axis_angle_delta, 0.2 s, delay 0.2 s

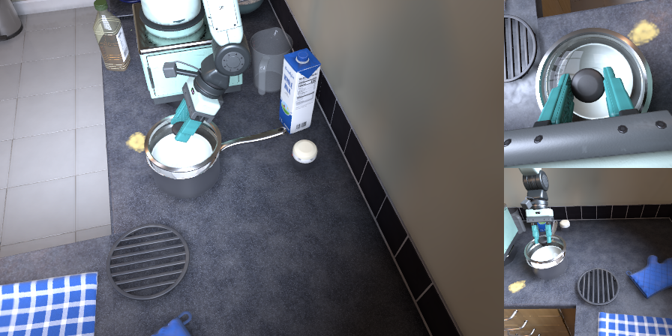R 303 -66 167, 3 -55 -83, -100 -5 0, 40. Camera 975 -74 884, -58 15 -80, 24 97 1

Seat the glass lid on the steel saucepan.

position: -0.3 -0.2 0.0; rotation: -0.39 0.13 -0.91 0.9; gripper: 3.0
